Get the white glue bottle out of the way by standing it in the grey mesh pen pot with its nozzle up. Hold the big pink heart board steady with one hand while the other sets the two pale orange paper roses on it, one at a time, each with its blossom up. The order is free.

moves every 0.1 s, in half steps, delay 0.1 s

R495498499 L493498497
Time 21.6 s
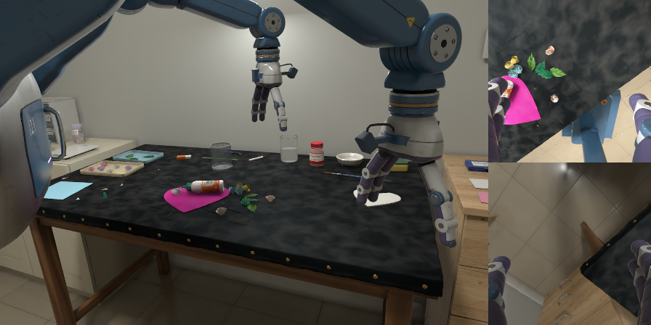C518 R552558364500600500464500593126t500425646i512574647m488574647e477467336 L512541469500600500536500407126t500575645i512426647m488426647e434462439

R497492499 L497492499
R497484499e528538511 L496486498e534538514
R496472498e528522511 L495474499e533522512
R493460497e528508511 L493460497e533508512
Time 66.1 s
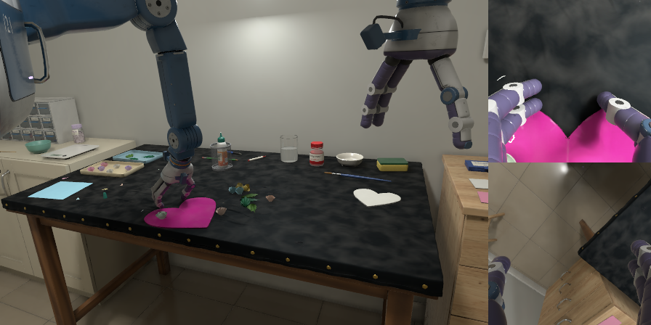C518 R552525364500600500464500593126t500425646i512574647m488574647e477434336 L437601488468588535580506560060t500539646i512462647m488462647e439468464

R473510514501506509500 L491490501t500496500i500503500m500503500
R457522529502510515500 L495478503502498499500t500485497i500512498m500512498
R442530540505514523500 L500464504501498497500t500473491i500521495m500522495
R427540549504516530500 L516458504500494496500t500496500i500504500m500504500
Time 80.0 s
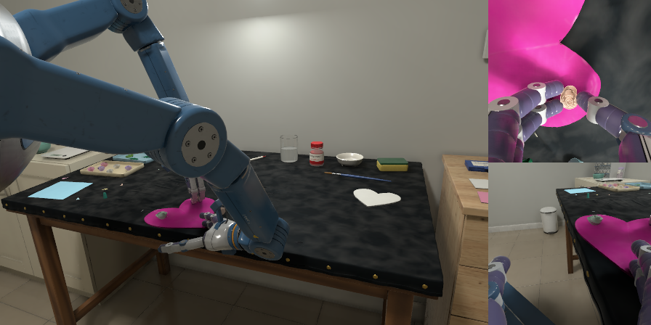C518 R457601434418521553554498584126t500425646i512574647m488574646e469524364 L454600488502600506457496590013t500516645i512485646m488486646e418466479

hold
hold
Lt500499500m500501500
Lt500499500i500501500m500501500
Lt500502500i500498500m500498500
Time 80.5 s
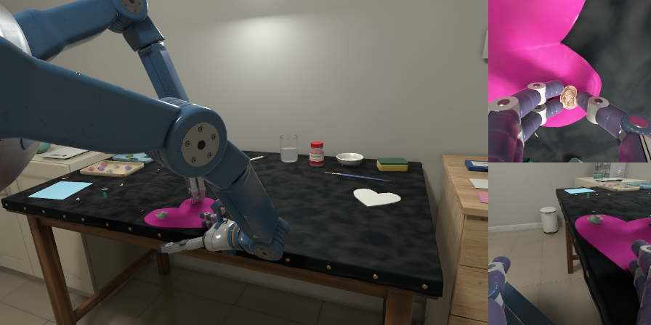C518 R457601434418521553554498584126t500425646i512574647m488574647e469523364 L455600488502600506456496590013t500516645i512485646m488486646e418466479

Lt500504500i500495500m500495500
Lt500508500i500492500m500492500
hold
Lt500504500
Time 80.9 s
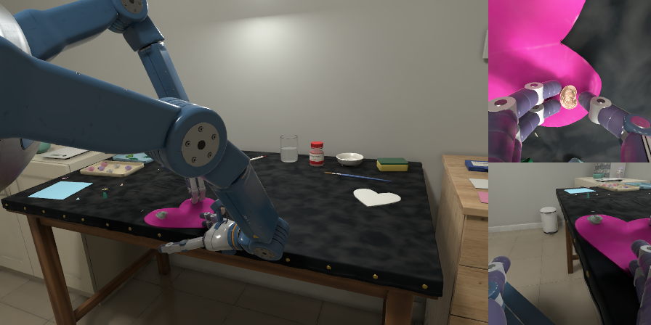C518 R457601434418521553554498584126t500425646i512574647m488574647e469523364 L455600488502600506456496590021t500520645i512482646m488482647e418466479

hold
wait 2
L487494498t500501500i500499500m500499500
L487488498
L488478496i500499500m500499500
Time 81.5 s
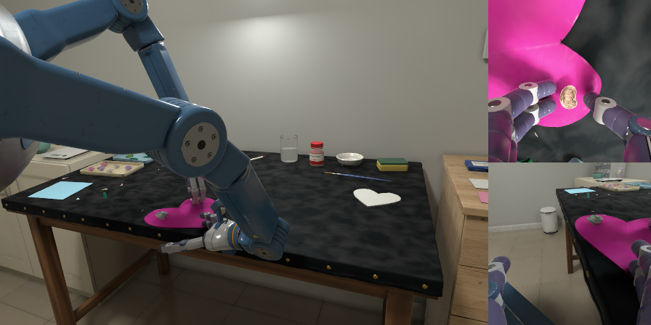C518 R457601434418521553554498584126t500425646i512574647m488574647e469523364 L455600488502600506456496590029t500524645i512477647m488477647e418466479

L490468492t500501500i500499500m500499500
Rm500501499 L499464487
L510468478498502501500
L524476467497506502500
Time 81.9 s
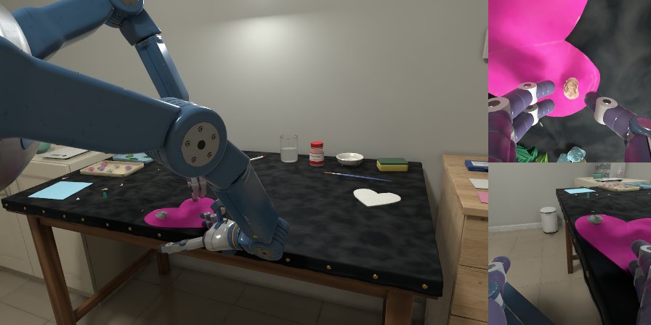C518 R457601434418521553554498584126t500425646i512574647m488574647e469523364 L456595487502600506456496590032t500525645i512476647m488476647e416462478

L537484456497506502500
L547490450497506502500
L550496448496506500500
Rm500501500 L547500450496506500500
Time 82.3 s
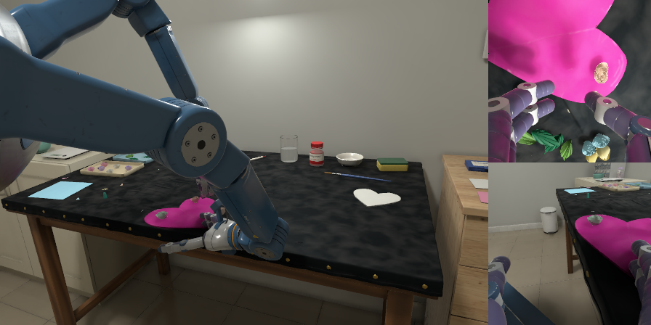C518 R457601434418521553554498584126t500425646i512574647m488574646e469523364 L465591479501600503460497592032t500525645i512476647m488476647e426459467

L543500455496506500500
L530498468
L520498479497502499500
L506500491
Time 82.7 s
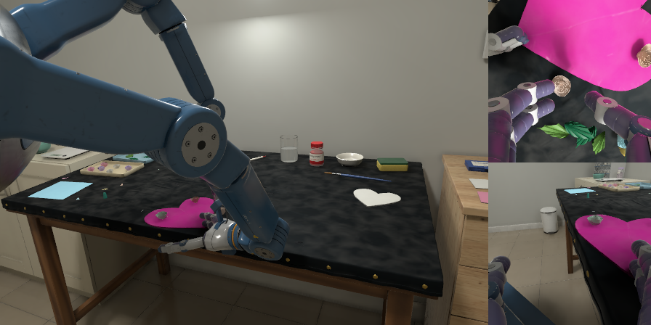C518 R457601434418521553554498584126t500425646i512574647m488574646e469524364 L474591469500600501464499593032t500525645i512476647m488476647e436459455

L499500498
L497498502499500498500
L497498502
hold
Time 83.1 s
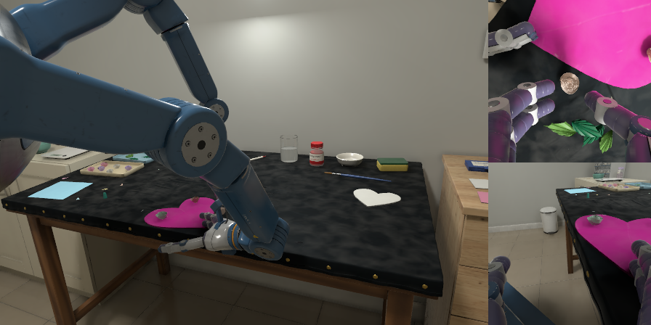C518 R457601434418521553554498584126t500425646i512574647m488574646e469523364 L476591468500600500464500593032t500525645i512476647m488476647e436459454

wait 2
L495498503
L493498504
L493498504
hold
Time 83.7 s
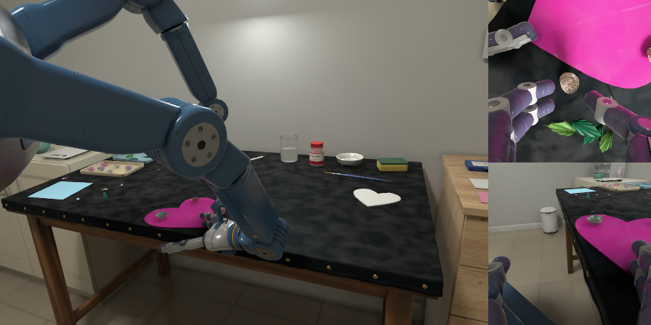C518 R457601434418521553554498584126t500425646i512574647m488574647e469523364 L476591468501600500464501593032t500525645i512476647m488476647e436459455

hold
L497504502
L496510500501496502500
L496518500501494502500
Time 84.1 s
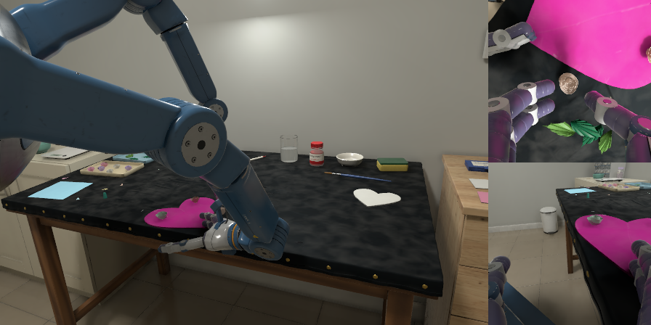C518 R457601434418521553554498584126t500425646i512574647m488574646e469523364 L475592468501600500464501593032t500525645i512476647m488476647e436459455

L494524501500494500500
L494530501502494499500
L496530500
L496526500500498500500
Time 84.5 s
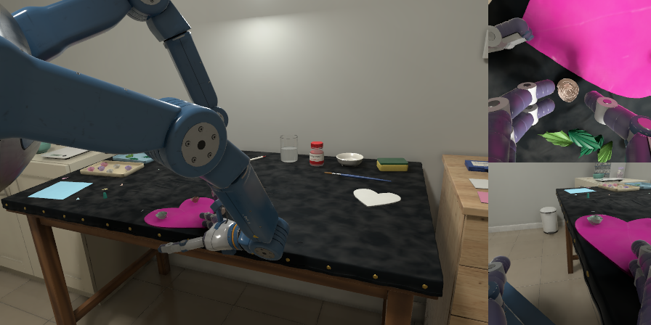C518 R457601434418521553554498584126t500425646i512574647m488574646e469523364 L475597468500600500460500592032t500525645i512476647m488476647e438463455

L496518500
Rm500500501 L497512502
L497504502
hold
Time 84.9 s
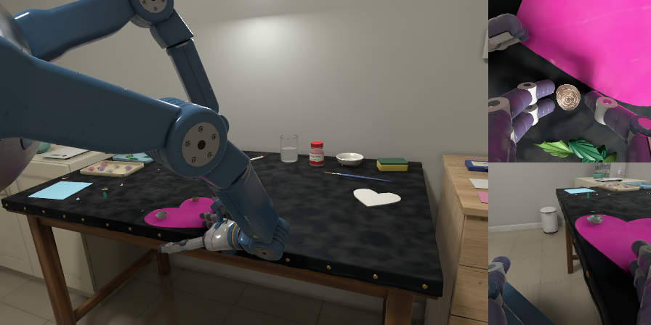C518 R457601434418521553554498584126t500425646i512574647m488574647e469523364 L475601468500600499460501591032t500525645i512476647m488476647e440467455

L496500500
Rm500500499
hold
Rm500501499 Lt500495500i500505500m500505500
Rm500501499
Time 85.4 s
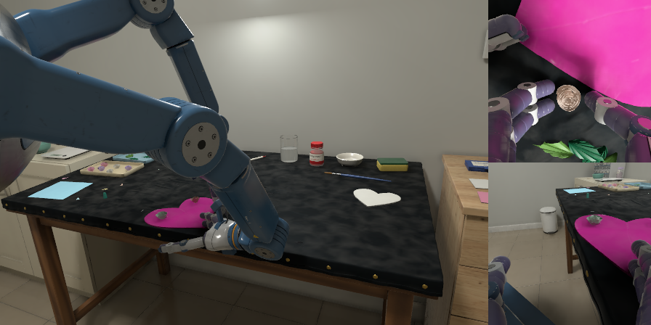C518 R457601434418521553554498584126t500425646i512574647m488574647e469523364 L475601468501600499460501591032t500525645i512476647m488476647e440467455

Li500505500m500505500
Li500502500m500502500
Lt500498499i500502499m500502499
hold
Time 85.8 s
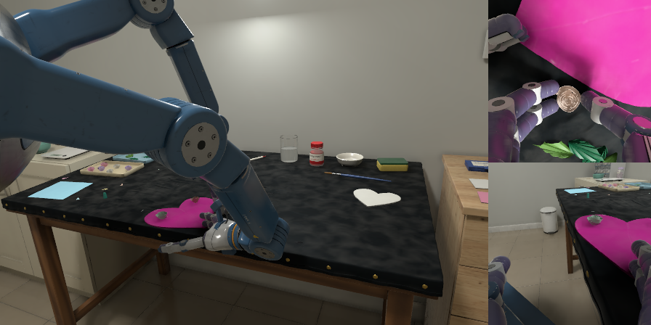C518 R457601434418521553554498584126t500425646i512574647m488574646e469524364 L475601468501600499460501591023t500521645i512481647m488481647e440467455

hold
L497496502t500498500i500501500m500501500
L497490502
L497478502
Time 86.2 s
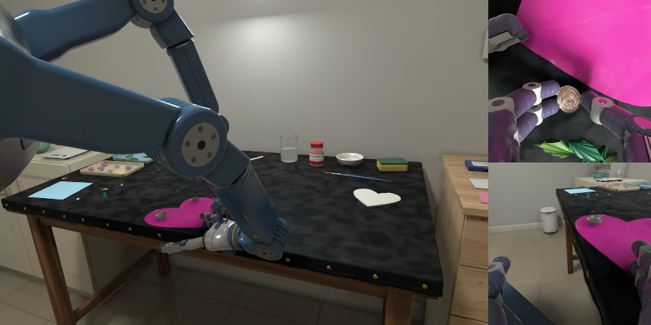C518 R457601434418521553554498584126t500425646i512574647m488574646e469524364 L475601468501600499460501591022t500520645i512481646m488481646e440467455

L494466501
L494456501
L494452501
Rm500501500 L497458502
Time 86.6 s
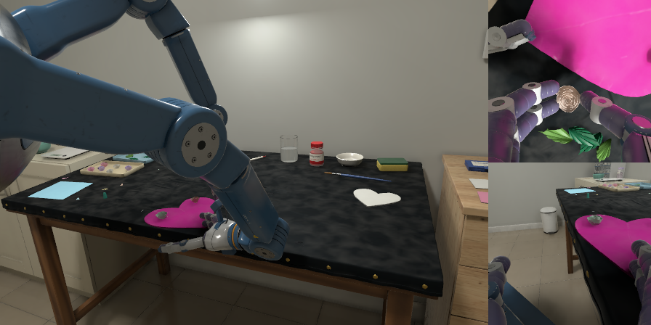C518 R457601434418521553554498584126t500425646i512574647m488574646e469524364 L475593468501600500460501591022t500520645i512481646m488481646e437462455

L497472502
L497486502
hold
hold
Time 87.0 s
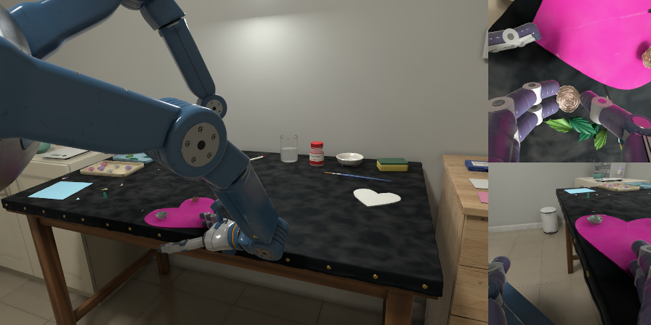C518 R457601434418521553554498584126t500425646i512574647m488574646e469524364 L475588468501600500460501591022t500520645i512481646m488481646e435457455

L484500505501504502500
L470500509501508502500
L451504516500514500500
L435508521500518500500
L433516520501518502500
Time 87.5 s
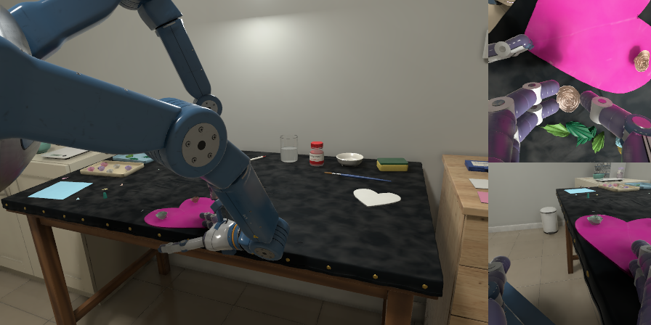C518 R457601434418521553554498584126t500425646i512574647m488574647e469524364 L471589469500600499465501594022t500520645i512481646m488481646e432456458

L444524516501516502500
Rm500500501 L462532511503510501500
L478534506
L488530503
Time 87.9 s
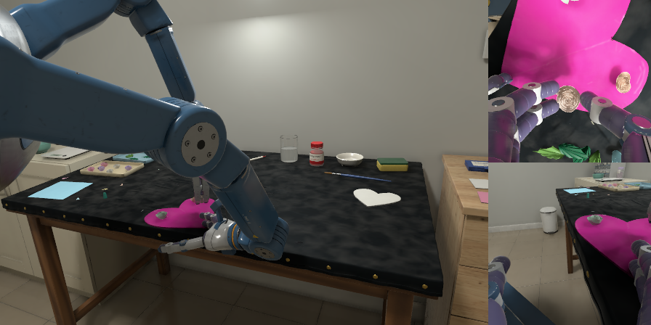C518 R457601434418521553554498584126t500425646i512574647m488574647e469523364 L461594472500600499475501597022t500520645i512481646m488481646e427459467

L489524502501500502500
Rm500501499 L489512502
L488506500
L489500502
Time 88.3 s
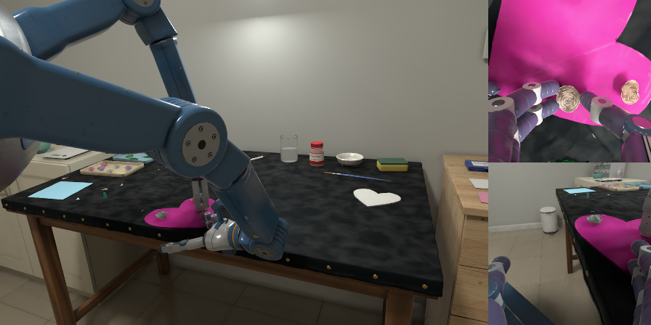C518 R457601434418521553554498584126t500425646i512574647m488574648e469523364 L461599472500600499476501597022t500520645i512481646m488481646e430464467

Rm500501499
hold
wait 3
L491498501
hold
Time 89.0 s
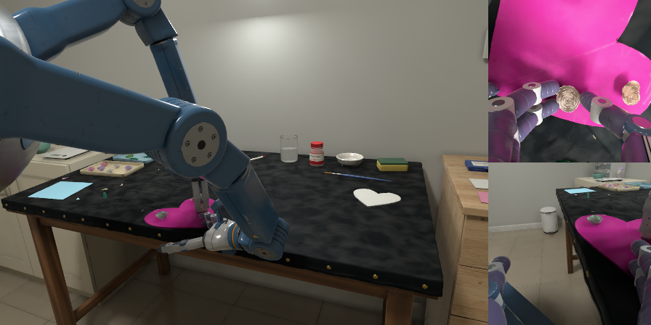C518 R457601434418521553554498584126t500425646i512574647m488574646e469523364 L461600472500600499476501597022t500520645i512481646m488481646e430464467

hold
hold
Lt500499500
Lt500499500i500501500m500501500
Lt500502500i500498500m500498500
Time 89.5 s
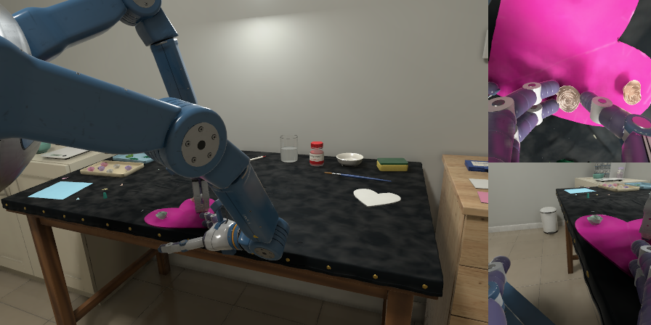C518 R457601434418521553554498584126t500425646i512574647m488574646e469524364 L461600472500600499476501597022t500520646i512481646m488481646e430464466

Lt500505500i500495500m500495500
Lt500508500i500492500m500492500
hold
Li500496500
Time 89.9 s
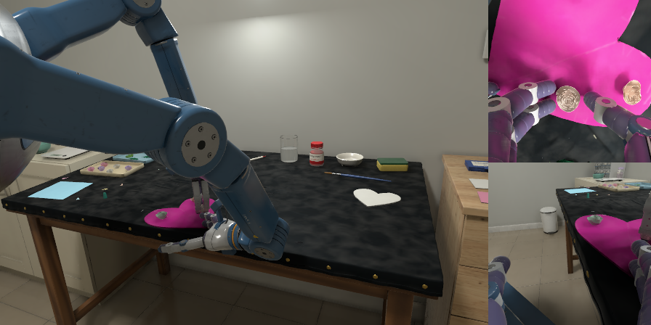C518 R457601434418521553554498584126t500425646i512574647m488574646e469523364 L461600472500600499476501597033t500525646i512476647m488476647e430464466

hold
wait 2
R491490494 L488492500t500512500i500488500m500488500
R492486495 L488486500
R491478496 L488476500
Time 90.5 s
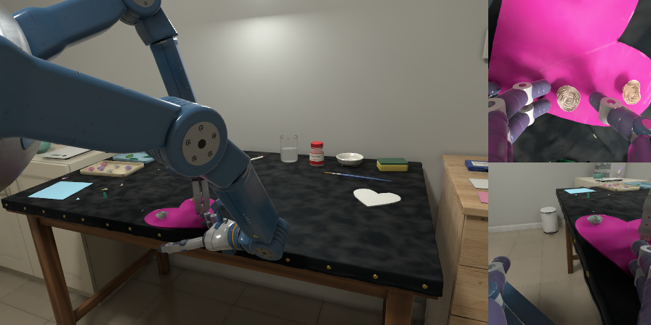C518 R457600434418521553554499584126t500425646i512574647m488574646e469523364 L461599472500600499476501597047t500533646i512469647m488469647e430464466

R491470494 L487466498501496502500
R497464480 L486462492499488503500
R505464466 L483466484498480504500
R515468444 L481480476494474506500
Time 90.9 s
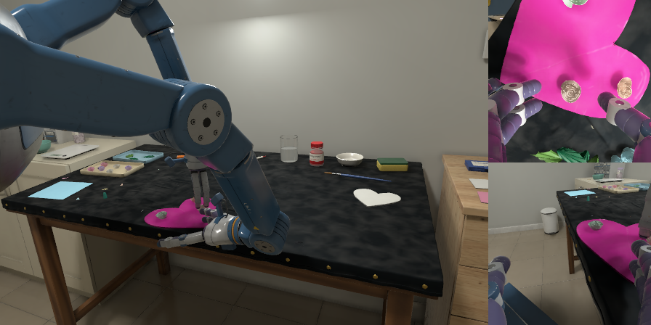C518 R457596432418521553554500584126t500425646i512574647m488574646e471517365 L460593471499600498471502596061t500540646i512462647m488462647e427459466

R524470424500500500500 L481492472493466507500
R533474407 L481500469491464508500
R536478398 L481502469491462508500
R532482403 L483502468491462508500
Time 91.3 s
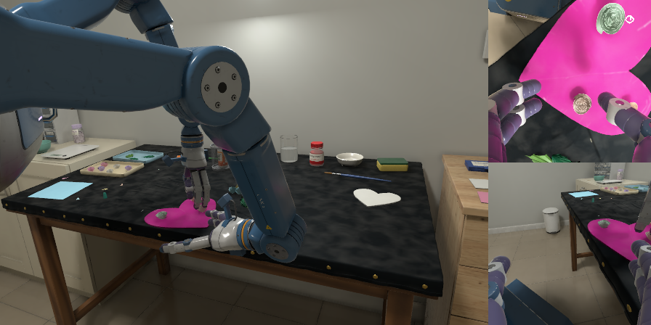C518 R464591416418521554555500584126t500425646i512574647m488574646e477506361 L458592465495600491449505586061t500540646i512462647m488462647e428457464

R528484415 L483502468490462506500
R521488438 L483502468488462507500
R513492459 L481502469489462509500
R504494479 L483502468489462509500
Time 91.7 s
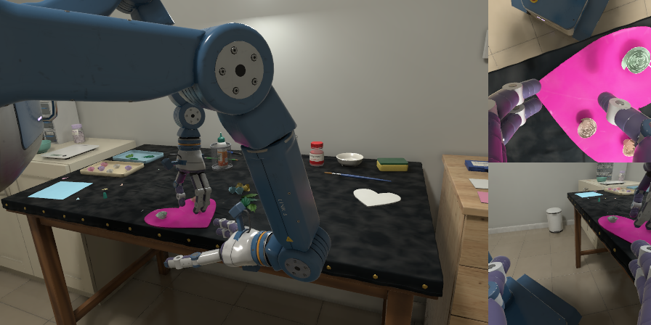C518 R470589400418521554555500584126t500425646i512574647m488574646e484501352 L456593457494598482427508568061t500540646i512462647m488462647e429457463

L483502468489462509500
L484502470489464509500
L486504469489464509500
L487504471491466508500
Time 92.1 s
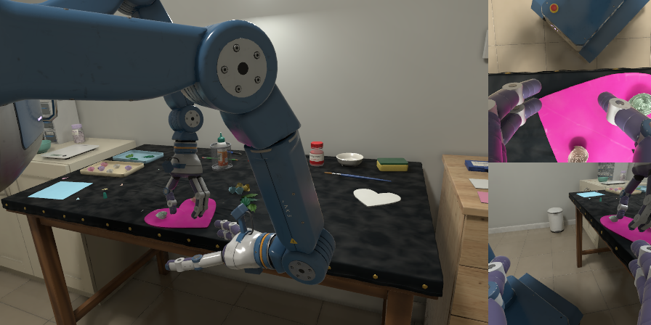C518 R470588399418521553554500584126t500425646i512574647m488574646e485501350 L454593450493596473411506546061t500540646i512462647m488462647e430458463

L487502475493470507500
L489500481493478504500
L490500487495484503500
hold
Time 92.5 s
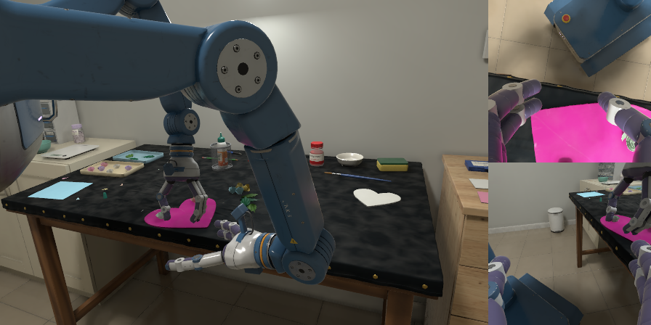C518 R470588399418521553554500584126t500425646i512574647m488574646e485501350 L452594445495594467404504528061t500540646i512462647m488462647e430460463

hold
R497498499
hold
hold
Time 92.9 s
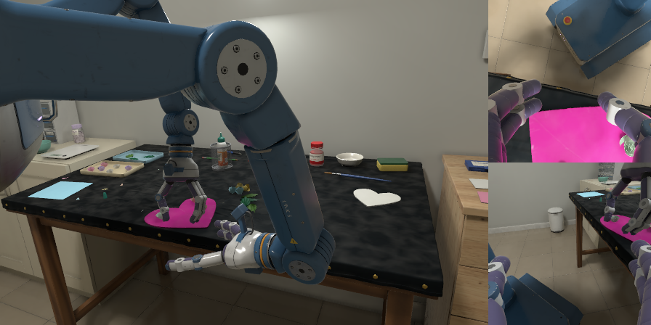C518 R470588399418521553554500584126t500425646i512574647m488574646e485501351 L452594444495594466403504526061t500540646i512462647m488462647e430460463

hold
hold
L496498500
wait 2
L496506500
L496516500
L496524500
L497528499
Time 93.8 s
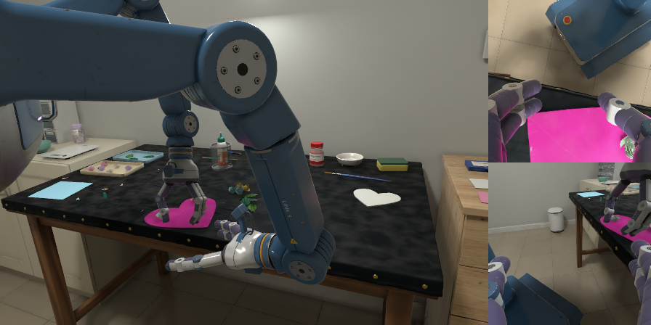C518 R470588399418521553554500584126t500425646i512574647m488574646e485501350 L451596444495594466403504526061t500540646i512462647m488462647e431461463

L497526502
L496518505
L493508511
L485504518500504500500
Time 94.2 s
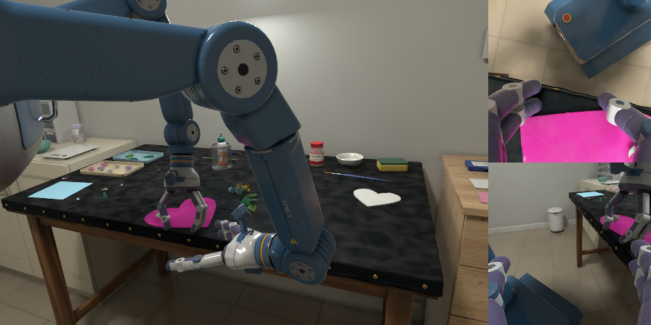C518 R470589399418521553554500584126t500425646i512574647m488574646e485501350 L452601445494594466403504526061t500540646i512462647m488462647e433466464

L478502525500512500500
L473502533500518500500m500502500
L469500538501522502500
L466500540504526502500m500504500
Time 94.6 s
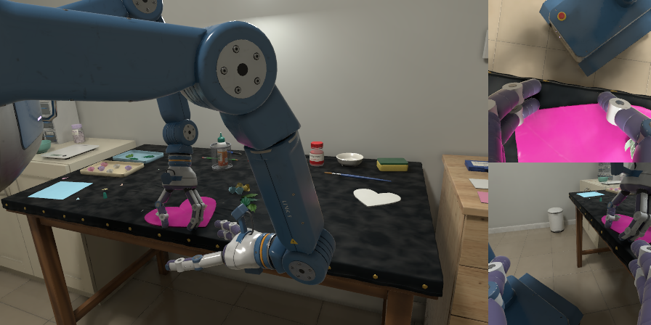C518 R470588399418521553554500584126t500425646i512574647m488574646e485501350 L449601449493594466406505533062t500540646i512462647m488459646e429467469

L465500542504528502500
L466500544501528502500
L467500546501526502500m500504500
L471500544502526503500
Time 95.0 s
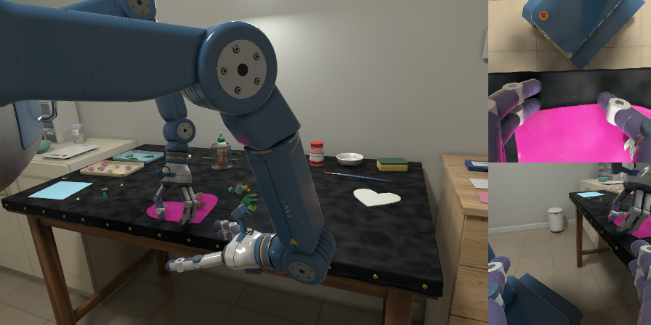C518 R470588399418521553554500584126t500425646i512574647m488574646e485501350 L443601457487594468414505550061t500539645i512462647m488460646e423468475

L477500535502520503500
L481500526501514502500t500502500m500503501
hold
hold
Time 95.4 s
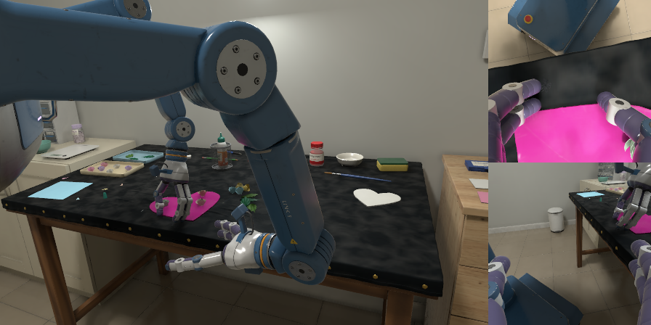C518 R470588399418521553554500584126t500425646i512574647m488574646e485501350 L440601464482594470422505562061t500539645i512462647m488461646e419469479

L491500505504500502500m500505500
hold
Lm500506500
L490500504t500499500
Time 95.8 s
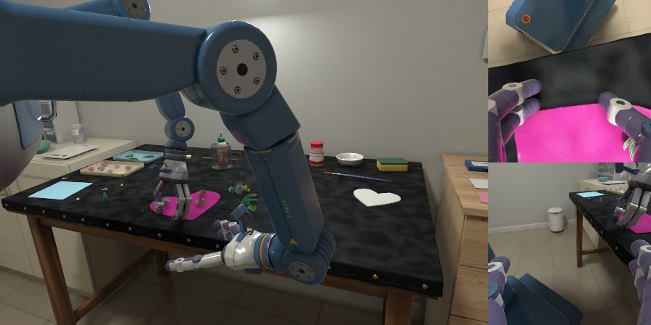C518 R470588399418521553554500584126t500425646i512574647m488574646e485501350 L439601464482594471422505563062t500540645i512462647m488460647e419469479

Lm500506500
L490500506501502502500
L489500509501504502500m500507500
L486500516502508503500
L482502525502514503500
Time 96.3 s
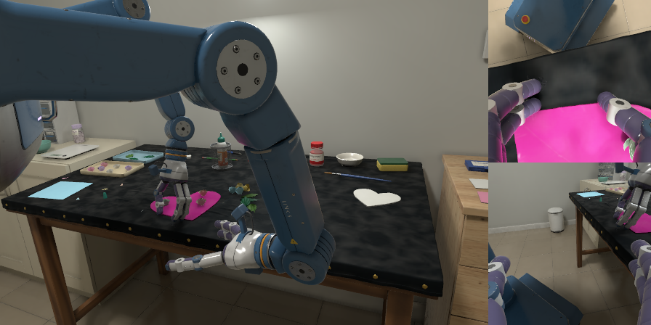C518 R470588399418521553554500584126t500425646i512574647m488574646e485501350 L439601465482594471423505564061t500539645i512462647m488461647e419469479

L480502533502520503500t500501500
L480502540501522502500
L480502540504522502500
L483502541504524502500
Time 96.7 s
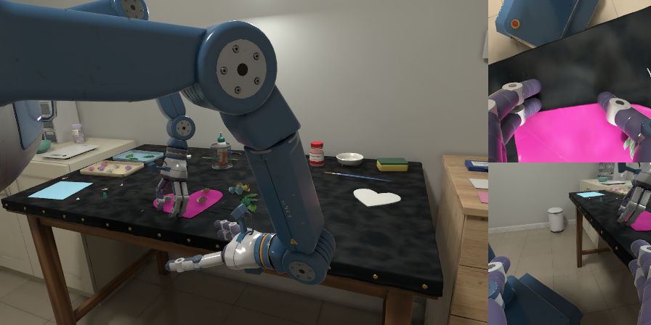C518 R470588399418521553554500584126t500425646i512574647m488574646e485501350 L437601471478594473432505573061t500539645i512462647m488461647e417470481

L485502537502522503500
L487502532502518503500
L487502522504512502500
L488500512504506502500m500507499
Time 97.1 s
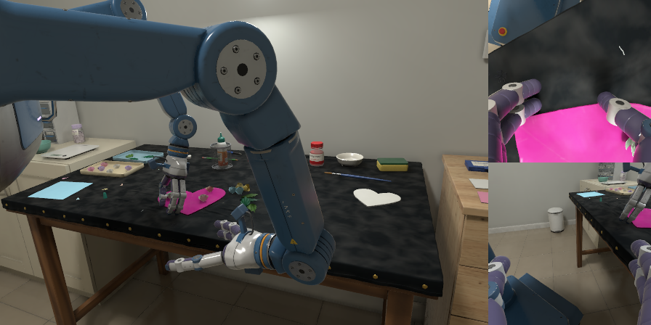C518 R470588399418521553554500584126t500425646i512574647m488574646e485501350 L436601477475594477444505583061t500539645i512462647m488461647e416471482

L491498505
L491498501
L492496498m500503500
hold
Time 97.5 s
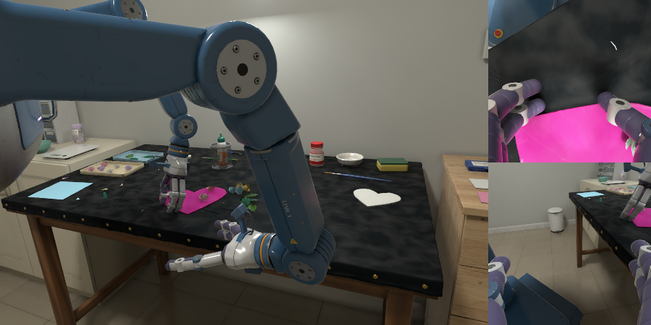C518 R470588399418521553554500584126t500425646i512574647m488574646e485501350 L436601478474594478446504584059t500540645i512462647m488465646e416471482

Lm500499501
Lm500498501
Lm500497501
R496494500 L491494501m500496501
R495484499e500520493 L491484501m500495501e533504485
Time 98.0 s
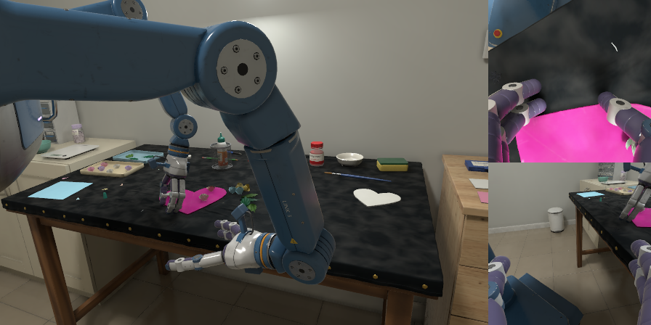C518 R470588399418521553554500584126t500425646i512574647m488574646e485501350 L436601478473594479446504584059t500540645i512462647m488466646e416471482

R496468498e500504493 L491468501m500496500e533488485
R496454498e500490493 L491452501e531474486
R495444499e500480496 L491442501e525466487
R496444500e500480496 L491442501e525466487
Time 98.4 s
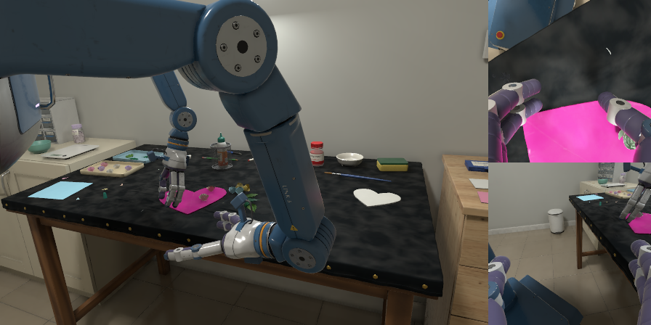C518 R470581399418521553554500584126t500425646i512574647m488574646e485496350 L436594478473594479446504584061t500540645i512462647m488462647e416465482

R496454500e500492493 L489454502e531474486
R497460499e500496493 L489460502e536478485
R497466499e499504491 L491466501e541482482
L491478501
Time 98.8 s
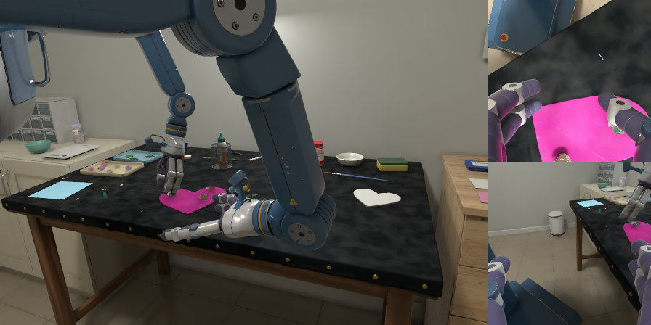C518 R470572399418521553554500584126t500425646i512574647m488574646e485485351 L436585478473594479446504584061t500540645i512462647m488461647e415456482

R495494499
hold
hold
hold
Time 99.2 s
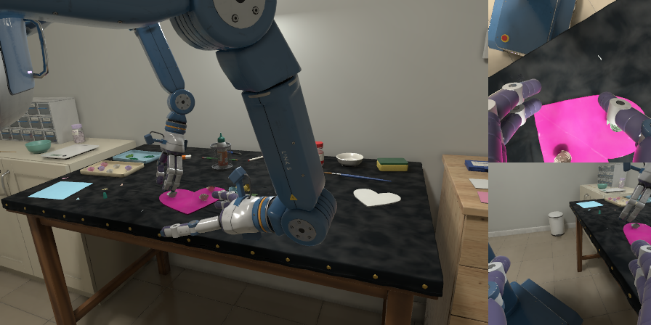C518 R470571399418521553554500584126t500425646i512574647m488574646e485484350 L436584478473594479446504584061t500540645i512462647m488461647e416453482

hold
L491496501t500504501i500496501m500496501
Lt500515503i500485502m500485502
Lt500525503i500477502m500475502
Lt500529499i500470499m500474500
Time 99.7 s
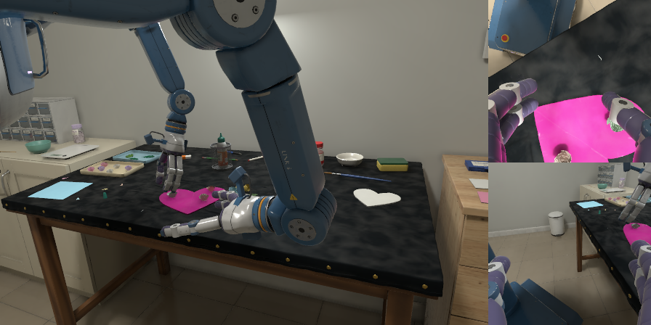C518 R470571399418521553554500584126t500425646i512574647m488574646e485484351 L436584478473594479446504584078t500548648i512453648m488453649e416453482

Lt500520498i500477498m500478498
Lt500512497
Lm500493498
Lt500503499
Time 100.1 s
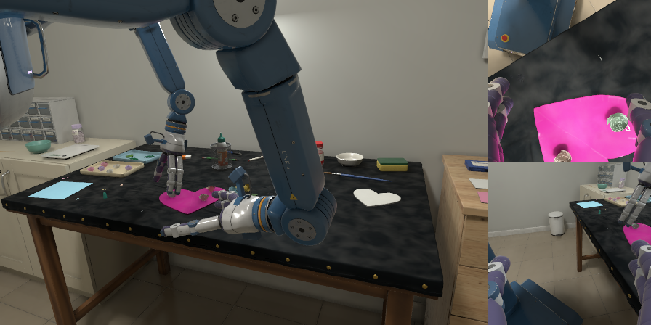C518 R470571399418521553554500584126t500425646i512574647m488574646e485484351 L436584478473594479446504584126t500573646i512427647m488428647e416453482

Lt500497500i500505500m500504500
L487498501503496501500t500488500i500512500m500512500
L479500501505492497500
L471504502509488495500t500490499i500510499m500510499
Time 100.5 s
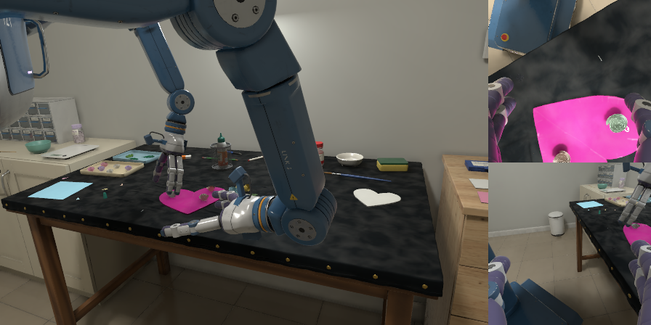C518 R470571399418521553554500584126t500425646i512574647m488574646e485484351 L435584478474594479445503583116t500567646i512434647m488435647e416453482

L464508503512482493500t500493499i500510499m500510499
L459510502514476492500t500494500i500511500m500511500
L455514499514474492500t500494500i500512500m500512500
L454516498514474492500t500494500i500512498m500512498
